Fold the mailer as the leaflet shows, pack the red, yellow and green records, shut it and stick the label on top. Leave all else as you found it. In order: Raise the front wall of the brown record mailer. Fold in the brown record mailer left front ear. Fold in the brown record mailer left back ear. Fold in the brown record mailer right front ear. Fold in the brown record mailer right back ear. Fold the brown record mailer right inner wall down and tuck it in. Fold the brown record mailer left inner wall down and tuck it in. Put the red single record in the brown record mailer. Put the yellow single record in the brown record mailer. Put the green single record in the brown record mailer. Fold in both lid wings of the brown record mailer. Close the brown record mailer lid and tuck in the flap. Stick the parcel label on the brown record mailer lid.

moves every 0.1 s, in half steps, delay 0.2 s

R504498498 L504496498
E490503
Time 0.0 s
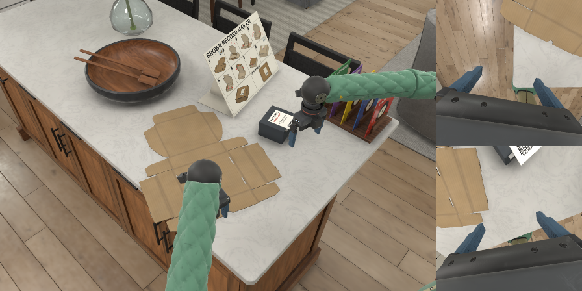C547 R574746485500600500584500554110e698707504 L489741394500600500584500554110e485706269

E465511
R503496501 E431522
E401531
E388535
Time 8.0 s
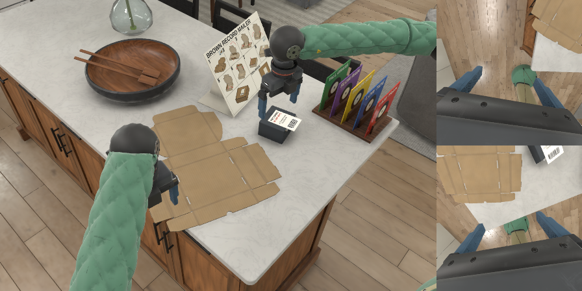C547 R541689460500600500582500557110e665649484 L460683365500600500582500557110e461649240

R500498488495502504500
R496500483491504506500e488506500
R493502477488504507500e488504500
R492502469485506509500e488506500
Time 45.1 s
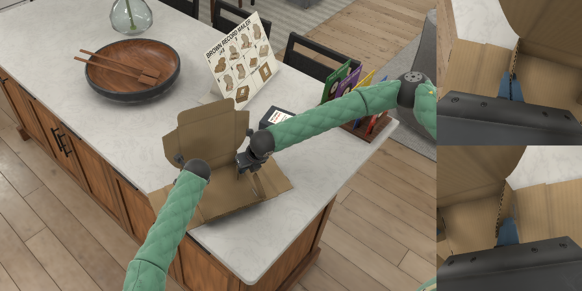C547 R515777472477593528590509543000e643692484 L471777453481590540590500543002e454715308

Re460504484
hold
R505494503
hold
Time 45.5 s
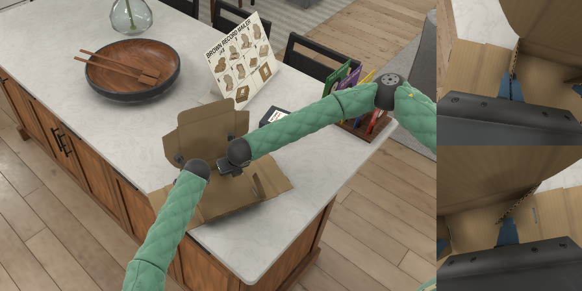C547 R506777473484591537591500541000e634690481 L471777453481590540590500543002e454715308

R503498495
R519494474
R535484453e510496504
R542456449499500502500e519482507
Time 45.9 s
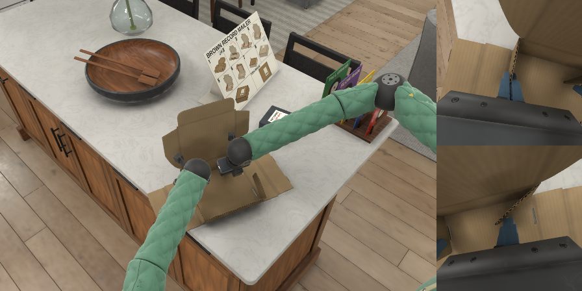C547 R507777472484591537591500541000e635690481 L471777453481590540590500543002e454715308

R542428460494498501500e527470510 Le505510518
R550424492486498503500e555472521
R564438522478498505500e584490528
R579460548472498506500e605504529
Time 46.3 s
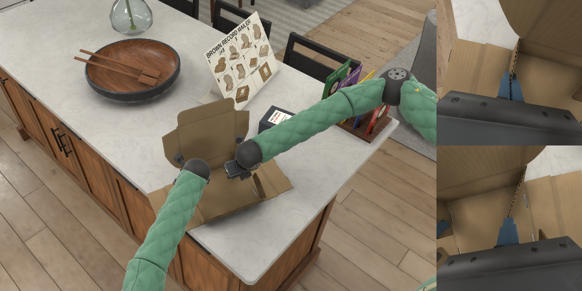C547 R515767463482592535591502541000e643684484 L471777453481590540590500543002e454715308

R591486558471496505500
R594504557471496505500
R592506556472496506500e613532513
R590508555472496506500e603530506
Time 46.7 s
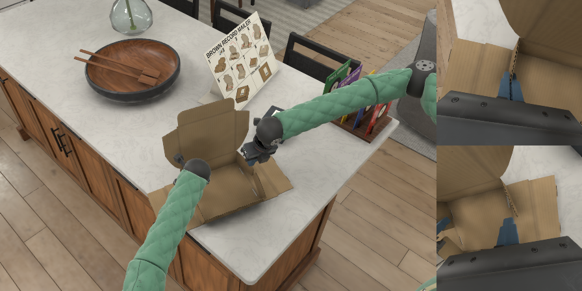C547 R531761472478596516590513542000e669686489 L471777453481590540590500543002e454715308

R593508555473496504500e599530501
R592514554473496504500e599536497
R585520552475498506500e583536493
R558530535483498504500e546532494
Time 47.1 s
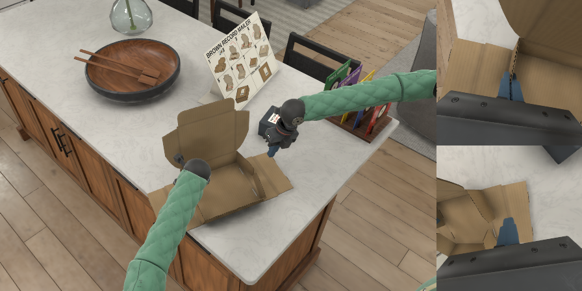C547 R550763483474597497588525541000e692691490 L471777453481590540590500543002e454715308

R530532517
R511524502
hold
hold
